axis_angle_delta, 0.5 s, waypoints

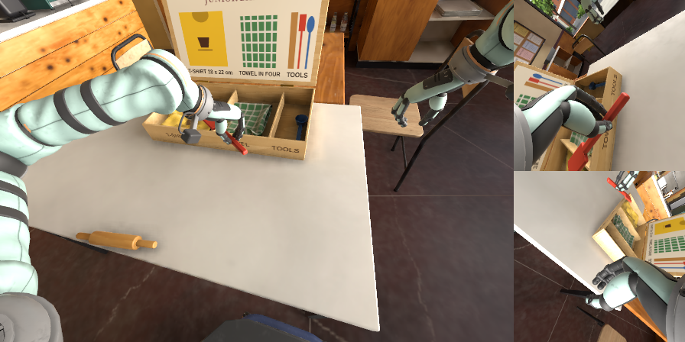R 663 -185 907, 12 -25 -96, 15 96 -23, 20, tips 12 23 105, 18 55 105, 4 56 105. L 544 209 897, 8 10 -99, -77 64 1, 9, tips 14 -28 105, 18 -49 106, 4 -49 105. Base. Head 17 36. Camera 233 25 1213, 56 24 -79, 28 -95 -9

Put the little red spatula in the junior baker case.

right position: 0.0 0.1 0.0; rotation: -0.96 0.16 0.21 0.1; gripper: 1.9; thumb: 0.0 0.0 0.0; index: 0.0 0.0 0.0; middle: 0.0 0.0 0.0
left position: 0.6 -0.5 0.1; rotation: -0.07 -0.14 -0.99 2.8; gripper: 0.0; thumb: 0.2 -1.9 -0.7; index: -0.1 1.2 -0.4; middle: 0.0 0.8 -0.4
base: 0.0 0.0 0.0
